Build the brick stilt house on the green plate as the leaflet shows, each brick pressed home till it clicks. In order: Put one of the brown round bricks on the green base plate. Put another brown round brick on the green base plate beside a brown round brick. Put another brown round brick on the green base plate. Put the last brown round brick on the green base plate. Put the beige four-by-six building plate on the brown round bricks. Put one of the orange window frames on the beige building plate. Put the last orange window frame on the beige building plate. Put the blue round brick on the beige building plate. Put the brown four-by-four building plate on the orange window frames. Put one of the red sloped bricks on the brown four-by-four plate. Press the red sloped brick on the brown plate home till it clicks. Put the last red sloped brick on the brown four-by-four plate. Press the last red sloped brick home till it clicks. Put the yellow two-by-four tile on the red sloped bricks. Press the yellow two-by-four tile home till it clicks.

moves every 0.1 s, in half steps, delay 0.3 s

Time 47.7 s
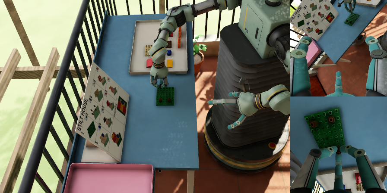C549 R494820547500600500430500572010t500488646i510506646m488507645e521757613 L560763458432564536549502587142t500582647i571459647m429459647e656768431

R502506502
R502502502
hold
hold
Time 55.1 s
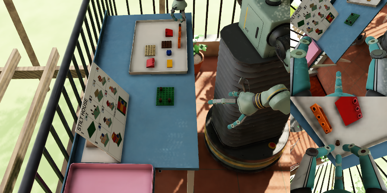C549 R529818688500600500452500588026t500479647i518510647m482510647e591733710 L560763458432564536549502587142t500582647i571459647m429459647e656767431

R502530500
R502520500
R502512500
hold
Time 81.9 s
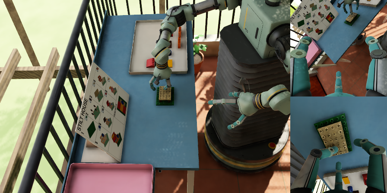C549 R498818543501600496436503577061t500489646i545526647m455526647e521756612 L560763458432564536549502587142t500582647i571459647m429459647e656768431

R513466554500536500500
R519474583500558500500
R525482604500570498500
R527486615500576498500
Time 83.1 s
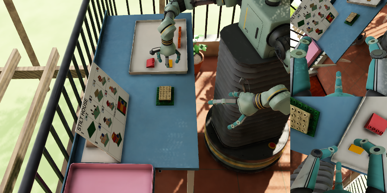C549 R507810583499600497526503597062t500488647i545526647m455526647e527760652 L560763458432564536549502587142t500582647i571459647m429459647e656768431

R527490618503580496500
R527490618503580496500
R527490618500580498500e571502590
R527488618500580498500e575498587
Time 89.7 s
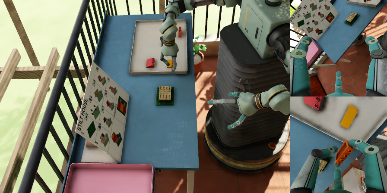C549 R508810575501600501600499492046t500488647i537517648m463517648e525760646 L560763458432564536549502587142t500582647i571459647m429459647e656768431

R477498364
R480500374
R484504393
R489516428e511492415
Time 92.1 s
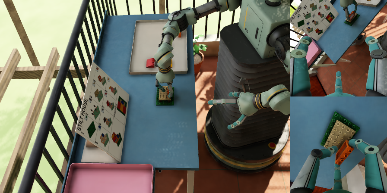C549 R501814533501600500600499492046t500488647i537517648m463517648e522756601 L560763458432564536549502587142t500582647i571459647m429459647e656767431

hold
hold
hold
hold
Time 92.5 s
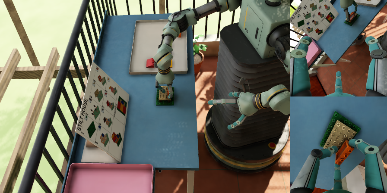C549 R501817533502600500600498493046t500488647i537517648m463517648e523757600 L560763458432564536549502587142t500582647i571459647m429459647e656767431

hold
R502502502
R502506502
R502510502
R502512502
R502516502
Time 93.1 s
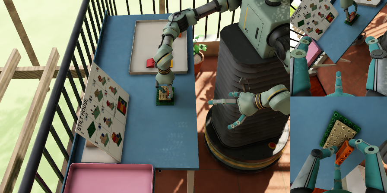C549 R501817533502600500600498493046t500488647i537517648m463517648e523757600 L560763458432564536549502587142t500582647i571459647m429459647e656767431

R501518504
hold
hold
R501506504
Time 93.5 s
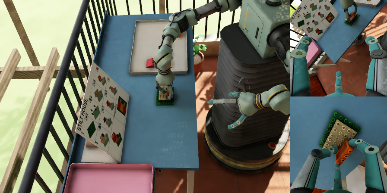C549 R501818533502600500600498493046t500488647i538517648m464516648e523757600 L560763458432564536549502587142t500582647i571459647m429459647e656767431

R502502502
R500500502
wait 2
Ri509505500m491505500
Ri516509499m483510499
Ri519511499m481511499
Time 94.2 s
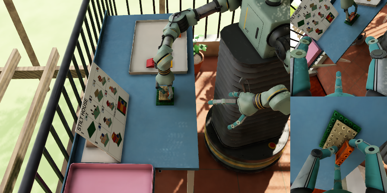C549 R501818533502600500600498493046t500488647i538517648m464516648e523757600 L560763458432564536549502587142t500582647i571459647m429459647e656767431

Ri511508499m487508499
Ri499502499m500502499
Ri492499500m507500500
hold
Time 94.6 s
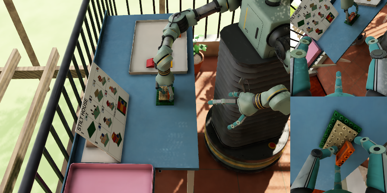C549 R501819533502600500600498493070t500488647i553526647m448525647e523758600 L560763458432564536549502587142t500582647i571459647m429459647e656767431

Ri495499500m505499500
hold
hold
Rm501500500
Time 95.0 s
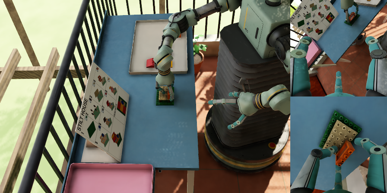C549 R501818533502600500600498493063t500488647i546526647m453526647e523758600 L560763458432564536549502587142t500582647i571459647m429459647e656767431

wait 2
R502486502
R503472504
R501456504
R504448503
R502450502
R502458502
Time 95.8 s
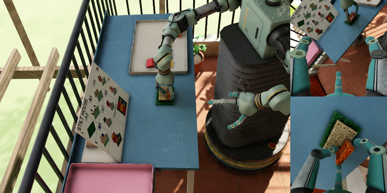C549 R501816533502600500600498493062t500488647i546526647m455526647e522756601 L560763458432564536549502587142t500582647i571459647m429459647e656767431

hold
R502484502
hold
hold
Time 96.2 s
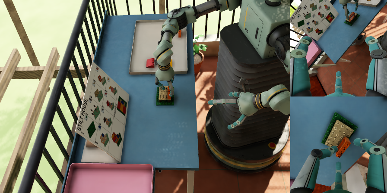C549 R501809533502600500600498493062t500488647i546526647m455526647e521751601 L560763458432564536549502587142t500582647i571459647m429459647e656767431

hold
R502488514
R506480529
R510480564
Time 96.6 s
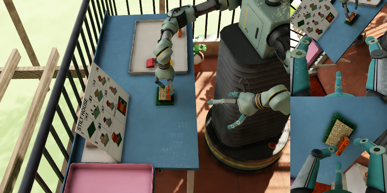C549 R501808533502600500600498493062t500488647i546526647m455526647e521751601 L560763458432564536549502587142t500582647i571459647m429459647e656767431

R516486595
R520494624
R525498636
R526498643500502500500e508514638
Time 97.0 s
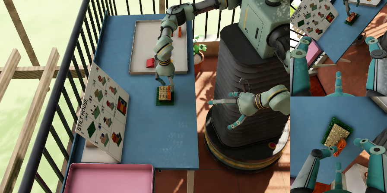C549 R502805541502600500600498493062t500488647i546526647m455526647e520750610 L560763458432564536549502587142t500582647i571459647m429459647e656767431

R526498643
R525498645
R524498642
R523500644
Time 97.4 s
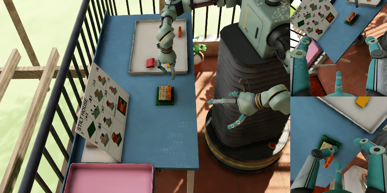C549 R506805564501600500600499493062t500488647i546526647m455526647e520752633 L560763458432564536549502587142t500582647i571459647m429459647e656768431

R524500642502502500500
R524498642
R526498643
R526498643500502500500
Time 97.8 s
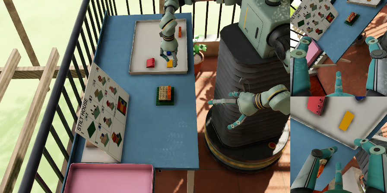C549 R509805585501600500600499492062t500488647i546526647m455526647e525752650 L560763458432564536549502587142t500582647i571459647m429459647e656768431

R526498643
R523498644
R524498642
R524498642
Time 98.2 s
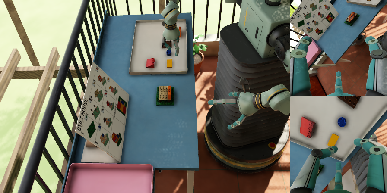C549 R513806611501600500600499491062t500488647i546526647m455526647e539749677 L560763458432564536549502587142t500582647i571459647m429459647e656768431

R526498643500502500500
R524498642
R524498642
R524498640
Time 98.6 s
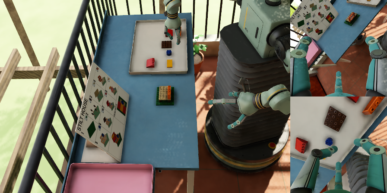C549 R517806631501600500600499491062t500488647i546526647m455526647e551746690 L560763458432564536549502587142t500582647i571459647m429459647e656768431

R523500634502502502500
R520514610
R515530583
R510540548500500500500
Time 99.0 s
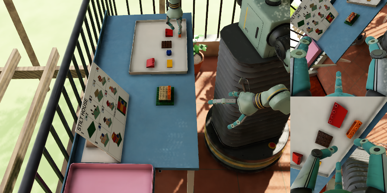C549 R521806658501600499599499490062t500488647i546526647m455526647e573740704 L560763458432564536549502587142t500582647i571459647m429459647e656767431

R505540523
R503530506
R502518500
hold
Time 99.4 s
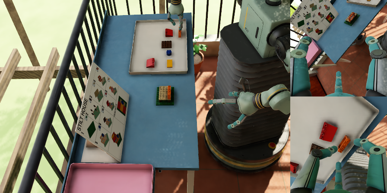C549 R523811668500600500599500489062t500488647i546526647m455526647e580738707 L560763458432564536549502587142t500582647i571459647m429459647e656767431

R502502500
hold
hold
hold
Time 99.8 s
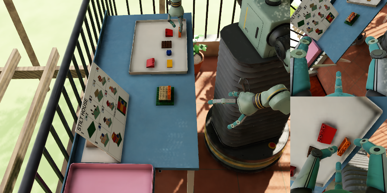C549 R523814668500600500599500489062t500488647i546526647m455526647e580738706 L560763458432564536549502587142t500582647i571459647m429459647e656767431

hold
hold
R502498498
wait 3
R501508496
R501518494
R501526496
R500530498
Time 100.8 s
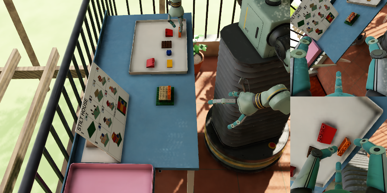C549 R523814668500600500599500489062t500488647i546526647m455526647e579738706 L560763458432564536549502587142t500582647i571459647m429459647e656767431

R502532498
R502532498
R502528500
R502524500
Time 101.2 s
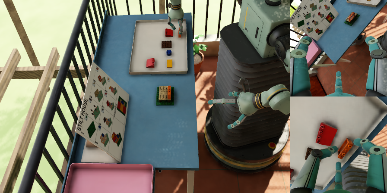C549 R522820667500600500599500489062t500488647i546526647m455526647e578740706 L560763458432564536549502587142t500582647i571459647m429459647e656767431

R502516500
R502508500
hold
R502500500
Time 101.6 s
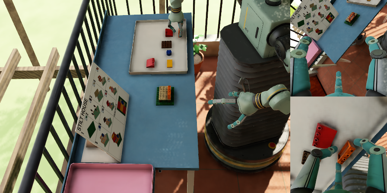C549 R523824667500600500599500489062t500488647i546526647m455526647e577741705 L560763458432564536549502587142t500582647i571459647m429459647e656767431

hold
hold
Ri484491500m516491500
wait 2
Ri487494499m513494499
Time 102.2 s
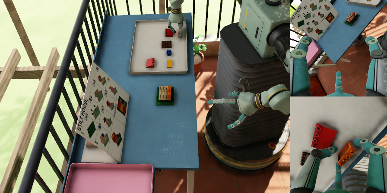C549 R523825667500600500599500489062t500488647i546526647m455526647e577741705 L560763458432564536549502587142t500582647i571459647m429459647e656767431

Ri482494497m517494497
Ri482495497m517495497
Ri483497497m517497497
hold
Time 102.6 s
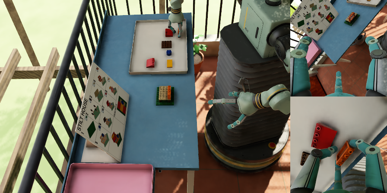C549 R523825667500600500599500489048t500488647i538518648m463519648e577741705 L560763458432564536549502587142t500582647i571459647m429459647e656767431

hold
R502478500
R502456500
R500422498
R499400492
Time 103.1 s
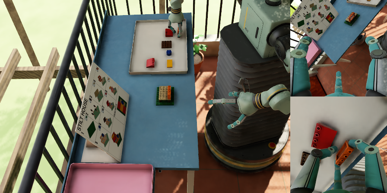C549 R523824667500600500599500489046t500488647i537517648m463517648e577741705 L560763458432564536549502587142t500582647i571459647m429459647e656767431

R493396463
R483410427
R474442394
R468468375
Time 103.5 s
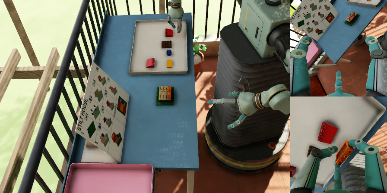C549 R522810666500600500599500489046t500488647i537517648m463517648e579738706 L560763458432564536549502587142t500582647i571459647m429459647e656767431

R467486365e389530437
R468492363e387526427
R470494361
R468496363
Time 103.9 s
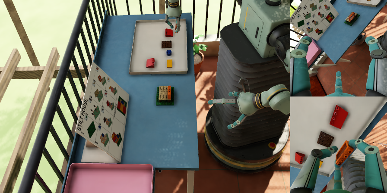C549 R517803647500600500599500489046t500488647i537517648m463517648e564743699 L560763458432564536549502587142t500582647i571459647m429459647e656767431

R468496361500498500500
R468496363
R468494363
R468494363
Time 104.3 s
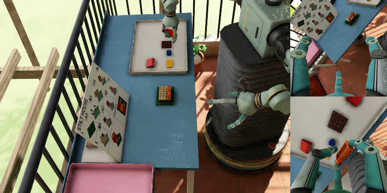C549 R511803624500600500599500490046t500488647i537517648m463517648e546746685 L560763458432564536549502587142t500582647i571459647m429459647e656767431

R468494363
R468494363
R468494363
R468496363
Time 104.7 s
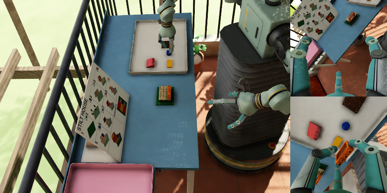C549 R506802604501600500600499490046t500488647i537517648m463517648e535748671 L560763458432564536549502587142t500582647i571459647m429459647e656767431

R468496363
R468494363498498500500
R468494363
R467494365
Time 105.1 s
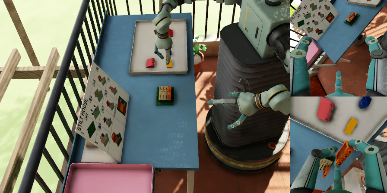C549 R500802578501600500600499490046t500488647i537517648m463517648e522749644 L560763458432564536549502587142t500582647i571459647m429459647e656767431

R467494365
R469496367500498502500
R472498377
R476502394
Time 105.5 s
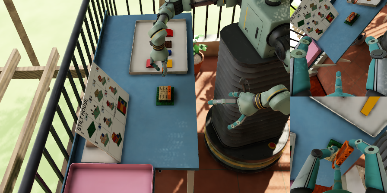C549 R494801555502600500600498491046t500488647i537517648m463517648e519747620 L560763458432564536549502587142t500582647i571459647m429459647e656767431

R483514429
R491526462
R498524488
hold
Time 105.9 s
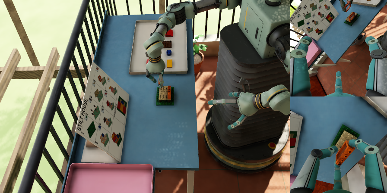C549 R490802537501600500600499492046t500488647i537517648m463517648e520745603 L560763458432564536549502587142t500582647i571459647m429459647e656767431

hold
hold
hold
hold
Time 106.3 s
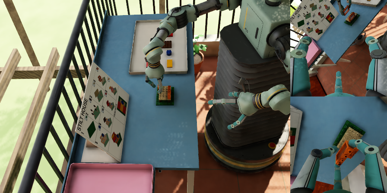C549 R489806534501600500600499492046t500488647i537517648m463517648e522747596 L560763458432564536549502587142t500582647i571459647m429459647e656767431

hold
R501496506
hold
hold
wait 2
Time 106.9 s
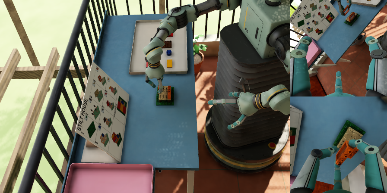C549 R489805534501600500600499492046t500488647i537517648m463517648e522747597 L560763458432564536549502587142t500582647i571459647m429459647e656767431

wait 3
R504510503500500498500
R503524504
R503538504
R501544504
R504544503
